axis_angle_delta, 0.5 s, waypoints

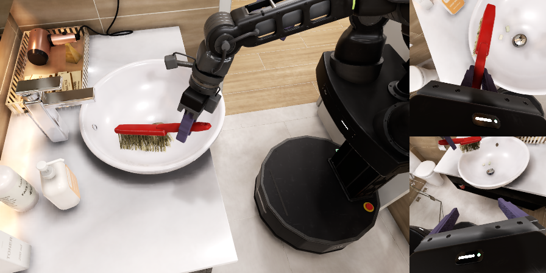R 358 -237 1017, 54 41 -74, 55 -83 -6, 110. L 666 71 968, 34 14 -93, -52 -79 -31, 22. Camera 708 469 1535, -13 -55 -82, -98 20 2

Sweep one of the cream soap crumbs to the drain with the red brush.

right position: 0.0 0.0 0.0; rotation: 0.07 -0.81 0.59 0.1
left position: 0.1 -2.2 -6.2; rotation: 0.57 0.29 -0.77 8.0; gripper: 0.0
